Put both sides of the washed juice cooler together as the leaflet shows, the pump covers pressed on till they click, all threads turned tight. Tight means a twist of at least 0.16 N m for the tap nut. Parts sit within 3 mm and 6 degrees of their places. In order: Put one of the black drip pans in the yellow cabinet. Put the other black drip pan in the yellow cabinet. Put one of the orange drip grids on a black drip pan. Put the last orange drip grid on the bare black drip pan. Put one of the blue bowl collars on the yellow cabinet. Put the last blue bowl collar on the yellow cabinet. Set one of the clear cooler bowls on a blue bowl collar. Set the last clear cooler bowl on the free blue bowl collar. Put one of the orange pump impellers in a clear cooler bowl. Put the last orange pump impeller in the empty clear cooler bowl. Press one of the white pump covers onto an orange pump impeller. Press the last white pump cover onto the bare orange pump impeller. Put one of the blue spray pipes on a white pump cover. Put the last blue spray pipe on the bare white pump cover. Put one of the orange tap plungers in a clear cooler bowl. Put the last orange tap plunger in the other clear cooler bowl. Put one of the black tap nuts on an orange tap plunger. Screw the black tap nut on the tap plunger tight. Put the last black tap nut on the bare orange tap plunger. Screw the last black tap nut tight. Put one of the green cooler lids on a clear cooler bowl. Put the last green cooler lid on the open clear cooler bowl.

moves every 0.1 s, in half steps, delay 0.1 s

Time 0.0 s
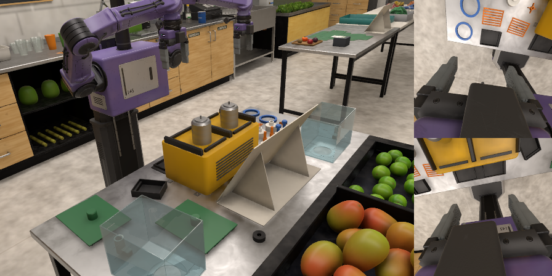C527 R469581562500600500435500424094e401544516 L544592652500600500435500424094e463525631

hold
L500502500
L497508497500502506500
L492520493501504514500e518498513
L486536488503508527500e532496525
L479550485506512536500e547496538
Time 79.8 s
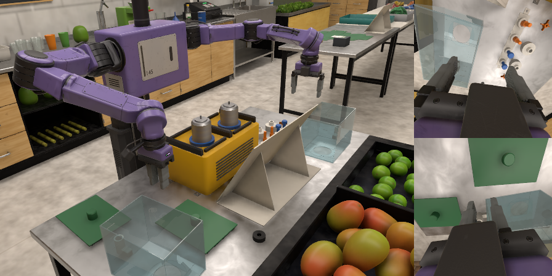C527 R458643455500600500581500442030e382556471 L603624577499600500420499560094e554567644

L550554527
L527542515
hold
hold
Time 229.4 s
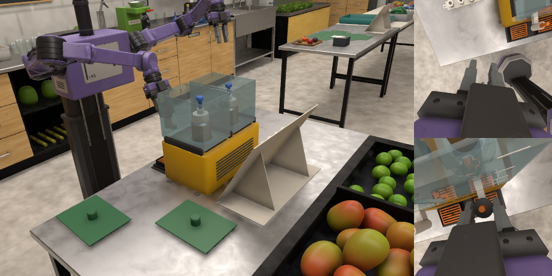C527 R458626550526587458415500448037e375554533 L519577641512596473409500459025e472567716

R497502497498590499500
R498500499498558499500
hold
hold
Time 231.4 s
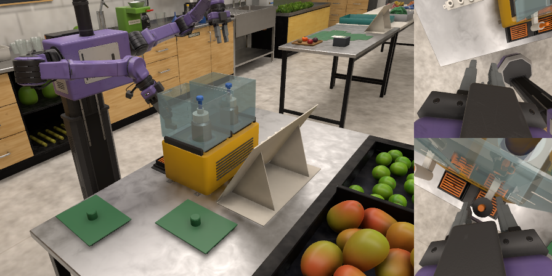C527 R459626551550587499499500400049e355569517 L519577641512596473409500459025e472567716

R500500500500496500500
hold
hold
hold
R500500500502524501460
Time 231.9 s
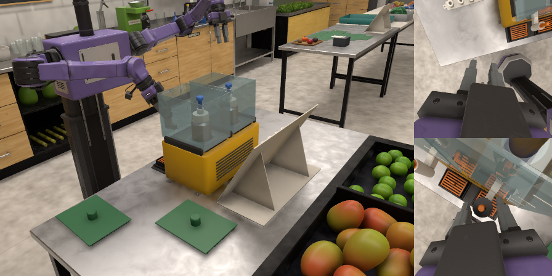C527 R459626551550587500500500400049e355569516 L519577641512596473409500459025e472567716

R500500500502550501460e528474516
R498500499500582503460
R498500499499604502490e564444545
R497500497499620502490
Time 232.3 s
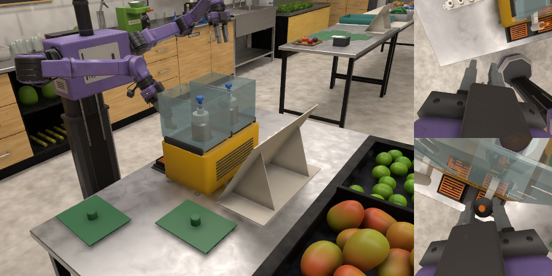C527 R459626551548587487474500404036e361563520 L519577641512596473409500459025e472567716

R497500497500626500490e589438577
R495500496500628500500
R495500496498626499500e589454596
R495500496497612500500
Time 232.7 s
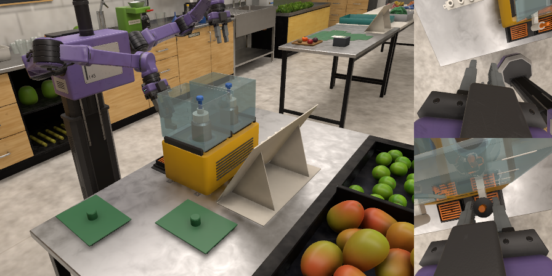C527 R458626551529587461420500440036e375554532 L519577641512596473409500459025e472567716

R497500497497590500500
R498498499497558500500
hold
hold
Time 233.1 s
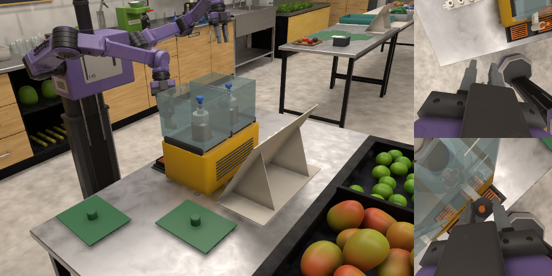C527 R458626550508587452401500483036e382551542 L519577641512596473409500459025e472567716

hold
hold
hold
R500500500500476500513e486508477
R500500500500450500500
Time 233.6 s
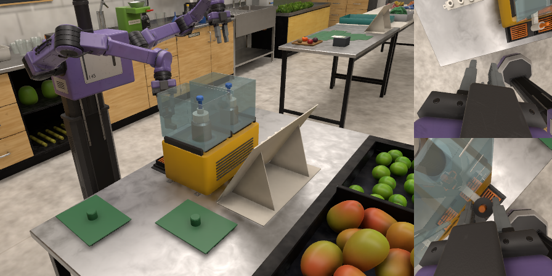C527 R458626550507587451401500485036e382551542 L519577641512596473409500459025e472567716

R502500501500418500500e446526427
R502498501500396500500
R502498501498380499500e415552406
R503498503498374499500
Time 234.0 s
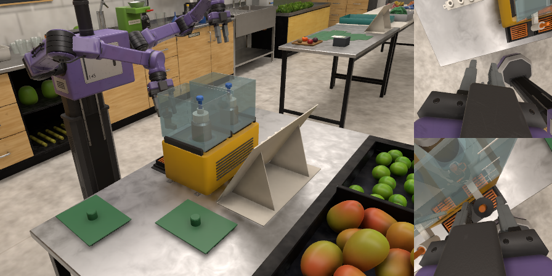C527 R458626551526587459416500446049e373555530 L519577641512596473409500459025e472567716

R502498504500372497500e407570417
R502498504500376497500
R500498503500390497500
R500498500500412497500e449550467
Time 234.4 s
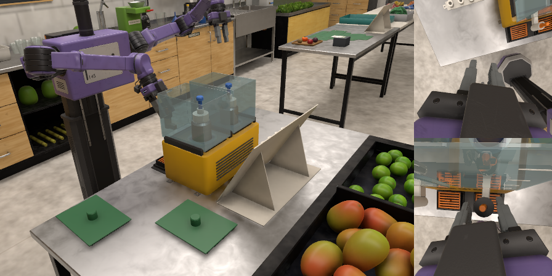C527 R458626551546587485468500405049e359565519 L519577641512596473409500459025e472567716

R500500500498442499500
hold
hold
R500500500500496500500
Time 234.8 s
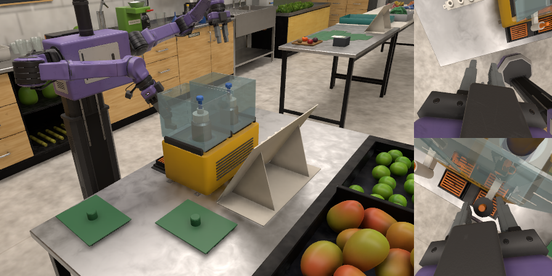C527 R458626551550587500500500400049e355569516 L519577641512596473409500459025e472567716

hold
hold
hold
R500500500500524500460
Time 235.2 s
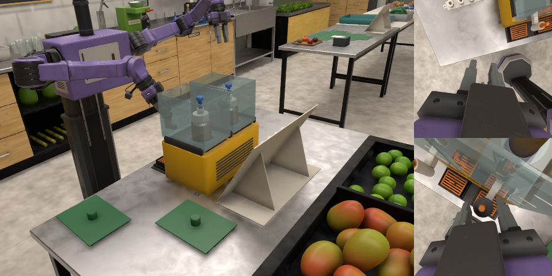C527 R458626551550587500501500400049e355569516 L519577641512596473409500459025e472567716

R500502500500550500460e525478514
R498502499500582500463
R498502499500604500500
R497502497500620500500e581436562
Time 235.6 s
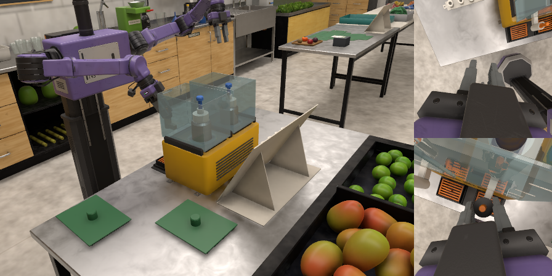C527 R458626551547587484467500406037e361564520 L519577641512596473409500459025e472567716

R497502497500626500500
R497502495500628500500e593446588
R495502496498626499500
R497502497498612499500
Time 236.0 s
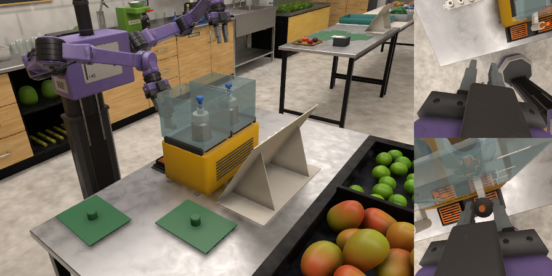C527 R458626551526587459415500447037e374554532 L519577641512596473409500459025e472567716

R498502499498590499500e561478576
R498502499498558499500
R500502500498532499500
hold
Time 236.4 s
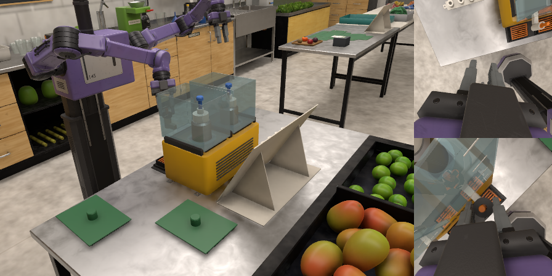C527 R458626550508587451401500484037e382551541 L519577641512596473409500459025e472567716

hold
hold
hold
R501502498500476500512
R501502498502448501500e468512454
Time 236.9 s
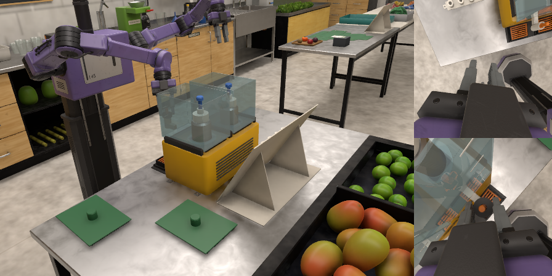C527 R458626550507587450401500486037e382551542 L519577641512596473409500459025e472567716

R503502500502416501500
R503500500502394501500e428542409
R502498501501382498500
R502498501501376498500
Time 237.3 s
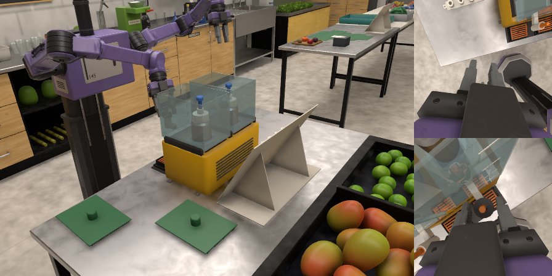C527 R458627551526587459416500446049e373556530 L519577641512596473409500459025e472567716

R502498504500372497500e406568419
R502498504500374497500
R502498504500390497500
R502498501500410497500e449550467
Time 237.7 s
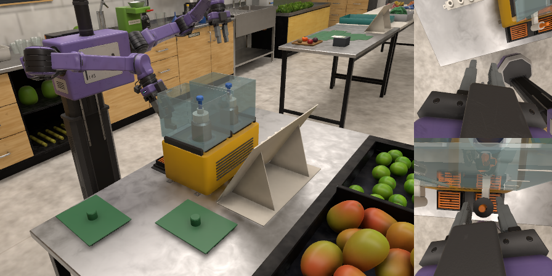C527 R458626551546587485468501405049e359566519 L519577641512596473409500459025e472567716

R500498500500442497500
R500500500
hold
R500500500500496500500
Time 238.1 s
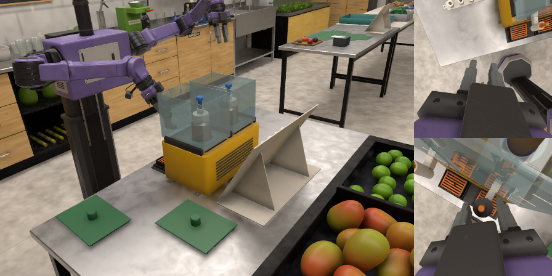C527 R458626551550587500500501400049e355570516 L519577641512596473409500459025e472567716

hold
R500500500
hold
R500500500500504500460
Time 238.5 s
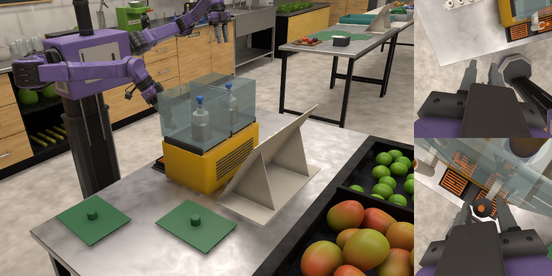C527 R458626551550587501501501400049e355570516 L519577641512596473409500459025e472567716

R500500500499524502460
R500500500499550502463e527474515
R500502497499582502500
R498502496497604500500e563444544
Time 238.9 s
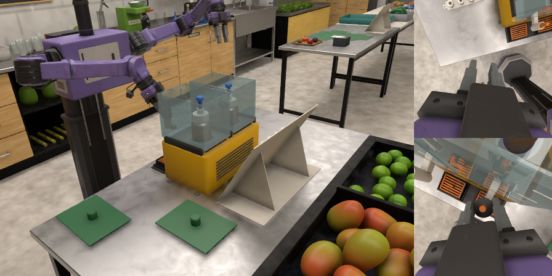C527 R458626551548587491480500402037e358567518 L519577641512596473409500459025e472567716

R498502496497618500500
R498502496497626500500e591436578
R498502496497628500500
R495502496497626500500e591452597
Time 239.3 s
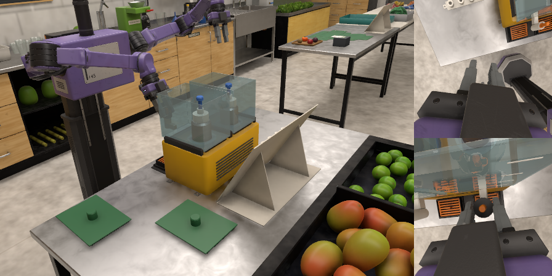C527 R458626551533587464425500434037e371557528 L519577641512596473409500459025e472567716

R497502497497612500500
R497502497497590500500
R498502499497558500500
hold
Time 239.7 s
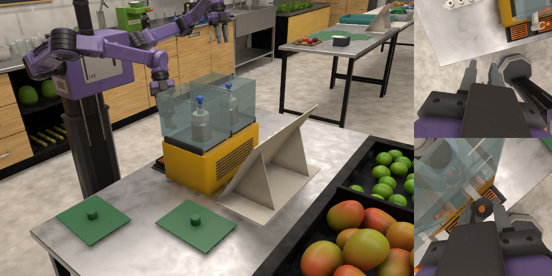C527 R458626550510587451402500480037e382551540 L519577641512596473409500459025e472567716

hold
R498500499500504500500
hold
hold
R500502500500476500512e487512475
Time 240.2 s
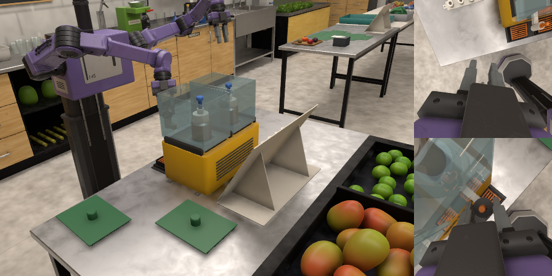C527 R458626550507587451401500486037e383551542 L519577641512596473409500459025e472567716

R500502500500450500500
R502502501502416501500e446528427
R503500500500394500500
R503498503500380500500e415552406
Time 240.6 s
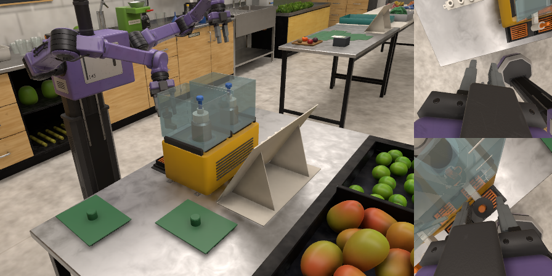C527 R458627550520587455409500459049e376554533 L519577641512596473409500459025e472567716

R503498503500376500500
R502498504500374500500e409570419
R502498504498376499500
R500498503500390497500
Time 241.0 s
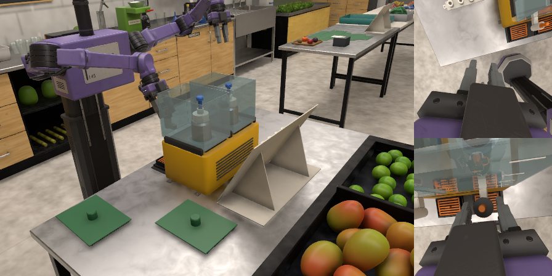C527 R458627551543587477453500412049e362564520 L519577641512596473409500459025e472567716

R502498501500410497500e445548466
R500498500500442497500
hold
hold
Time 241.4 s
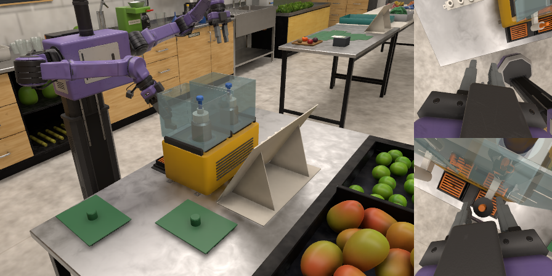C527 R458626551549587499498500400049e355570516 L519577641512596473409500459025e472567716

hold
hold
R500500500
R500500500500504500460
R500500500500524500460
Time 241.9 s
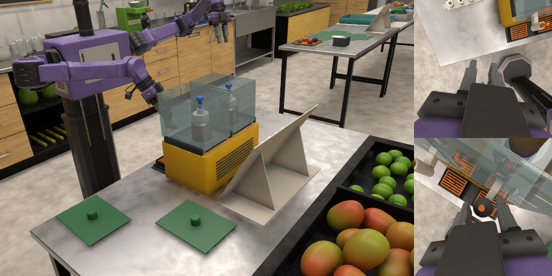C527 R458626551550587500500500400049e355570516 L519577641512596473409500459025e472567716

R500500500500550500460e525476514
R500502497502580501490
R500502497502604501490e566448543
R498502496500618500490
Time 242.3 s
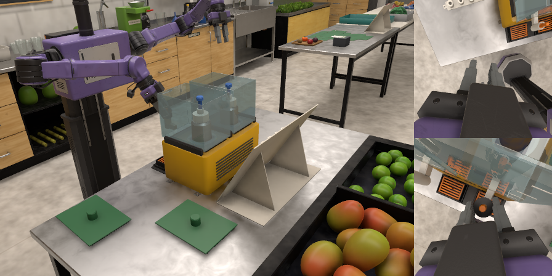C527 R458626551548587487474500404036e361565519 L519577641512596473409500459025e472567716

R498502496500626500500e591440576
R495502496500628500500
R495502496498626499500e589452596
R497502497498610499500
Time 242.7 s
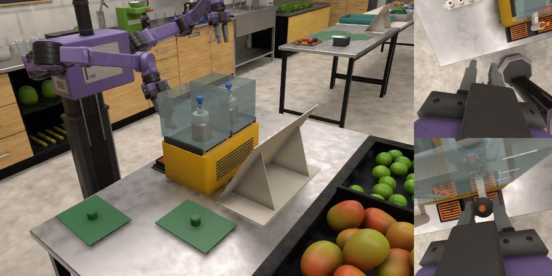C527 R458626551529587461420500441036e375555532 L519577641512596473409500459025e472567716

R498502499498590499500
R498502499498558499500
hold
R498500499500512500500
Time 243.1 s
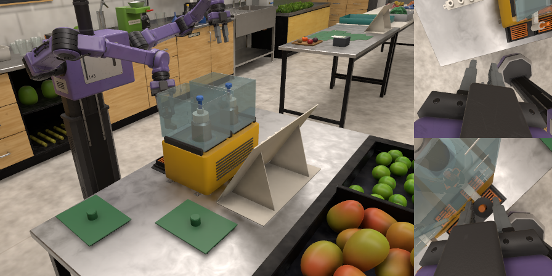C527 R458626550509587451401500483036e382552541 L519577641512596473409500459025e472567716

hold
hold
hold
R500500500500476500513e488510477
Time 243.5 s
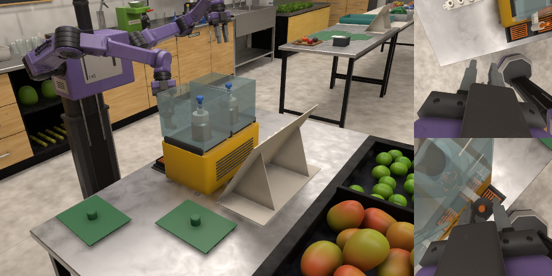C527 R458626550507587451401500486036e382551542 L519577641512596473409500459025e472567716

R502500501500448500500
R502500501502416501500e446528427
R503500500500394500500
R502500501500382500500e417556407
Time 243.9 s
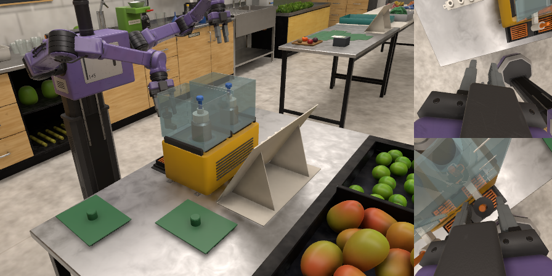C527 R458627551523587457412500452049e376555533 L519578641512596473409500459025e472567716

R503498503498376499500
R502498504498374499500
R502498504498376499500e416570435
R500498503500390497500
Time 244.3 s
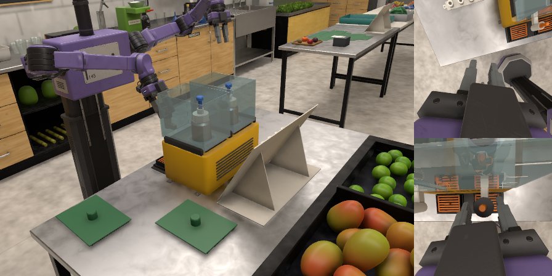C527 R458627551545587481461500408049e362564520 L519577641512596473409500459025e472567716

R500500503501410498500
R500500500500442497500
hold
hold
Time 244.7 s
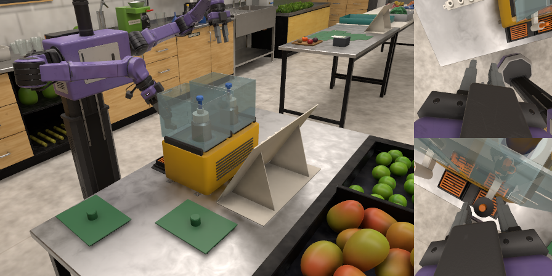C527 R458627551550587499499500400049e355570516 L519577641512596473409500459025e472567716

R502498501500496500500
hold
hold
hold
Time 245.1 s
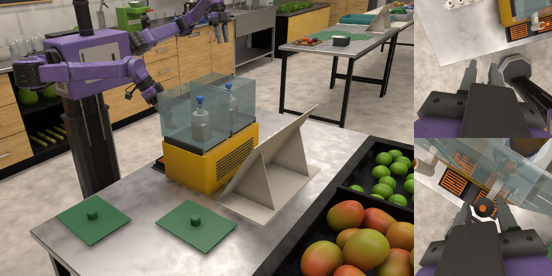C527 R458626551550587500501500400049e355570516 L519577641512596473409500459025e472567716

R498500499500524500460
R500502497500550500460e525478514
R498502496500582500463
R498502496502606501500e564448542
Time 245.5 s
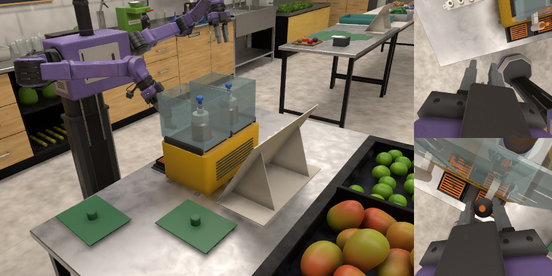C527 R458626551549587490481500402037e358567518 L519577641512596473409500459025e472567716

R498502496500620500500
R498502496500626500500e591438576
R495502496500628500500
R495502496500626500500e591452594
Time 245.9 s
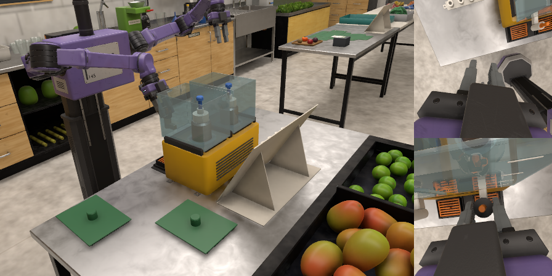C527 R458626551533587464425500434037e371558528 L519577641512596473409500459025e472567716

R497502497498612499500
R497502497497590500500
R498502499497558500500
hold
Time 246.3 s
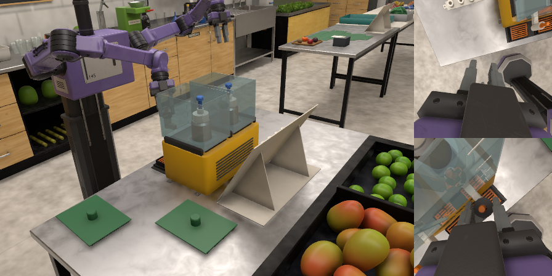C527 R458626550510587451402500481037e382552540 L519577641512596473409500459025e472567716

R500502500500512500500e508504509
hold
hold
hold
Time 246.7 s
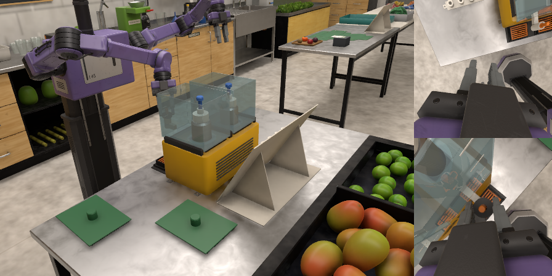C527 R458626550507587451401500486037e383552541 L519577641512596473409500459025e472567716

R501502498500476500512
R501502498500450500500e467510456
R503500500500416500500
R502498501500394500500e427540410
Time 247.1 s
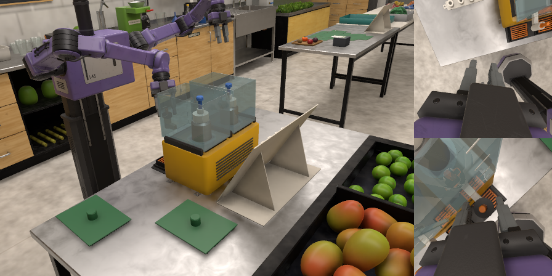C527 R458627550517587453406500466049e379553536 L519577641512596473409500459025e472567716

R502498501500380500500
R503498503501376498500e407564409
R503498503501374498500
R502500504500376497500e411568434
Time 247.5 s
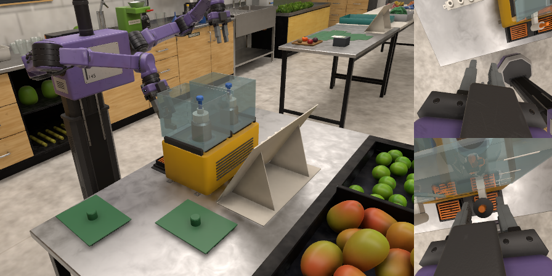C527 R458627551541587474446500416049e365562523 L519577641512596473409500459025e472567716

R500498503498390499500
R499498502500410497500
R500498500500442497500e470534482
hold
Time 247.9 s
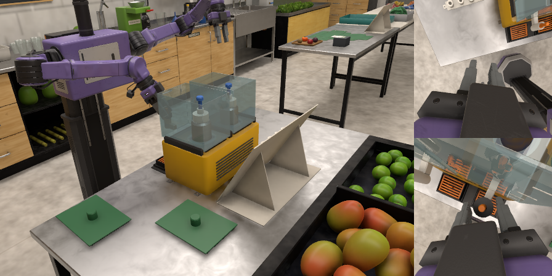C527 R458627551549587498495500400049e356569517 L519577641512596473409500459025e472567716

hold
R502500501500496500500
hold
hold
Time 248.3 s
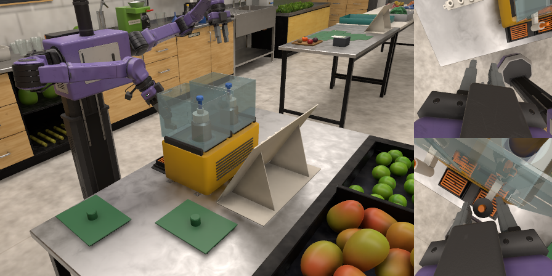C527 R458627551550587501501500400049e355571516 L519577641512596473409500459025e472567716

hold
R498500499500524500460
R498500499500550500460e527476515
R498500499499582502460
R498500496499606502490e566444543
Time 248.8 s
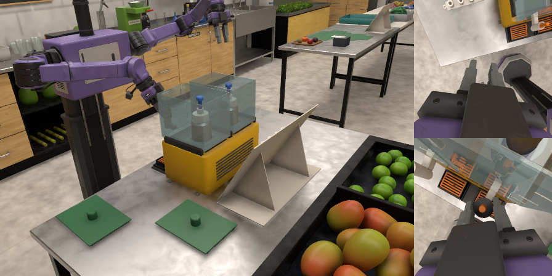C527 R458627551549587494486500401037e358568518 L519577641512596473409500459025e472567716

R498500496500620500490
R497500495498626499490e591436576
R497500495497628500500
R495500496497626500500e591450594
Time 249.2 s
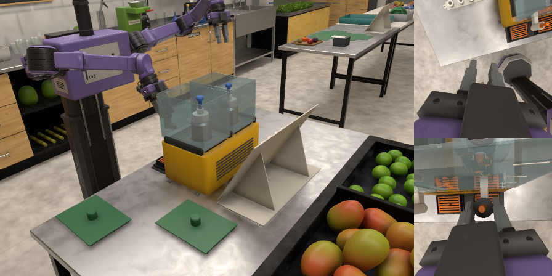C527 R458627551536587467431501428037e371558527 L519577641512596473409500459025e472567716

R497500497497610500500
R497500497497590500500
R498500499497558500500
hold
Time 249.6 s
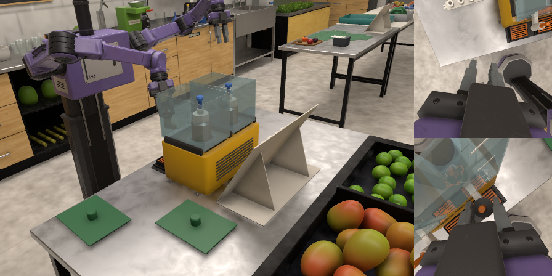C527 R458627550512587452403500477037e381553539 L519577641512596473409500459025e472567716

hold
R498500499500504500500
hold
hold
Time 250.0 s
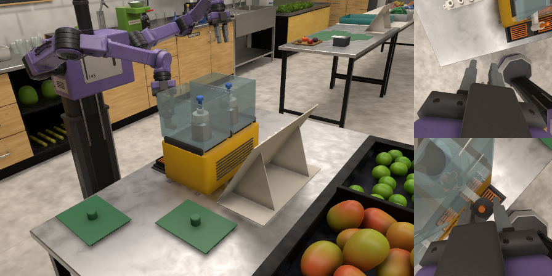C527 R457627550508587451401500486037e382552541 L519577641512596473409500459025e472567716

R500500500500476500512e487510478
R502500501500448500500
R503500500500416500500e445530429
R503498500500394500500
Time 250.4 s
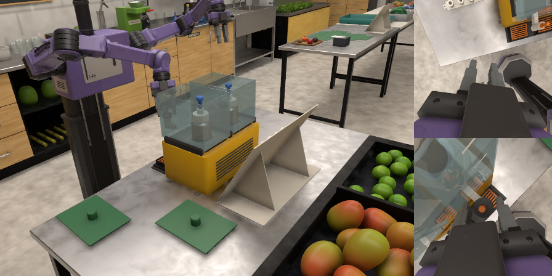C527 R458627550514587453404500471049e379554536 L519578641512596473409500459025e472567716

R502500501500382500500e415554408
R502498504500376500500
R502498504498374499500e409570422
R502498504498376499500
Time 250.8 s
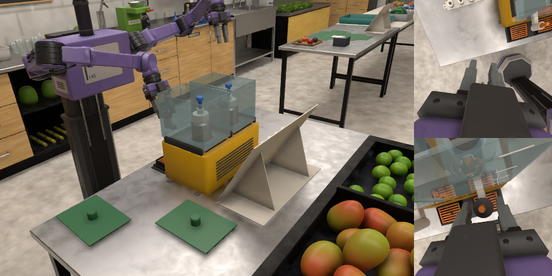C527 R458627551539587470439500421049e365562523 L519577641512596473409500459025e472567716

R502498501500390497500
R500498500500410497500
R500500500500442497500e470534482
hold
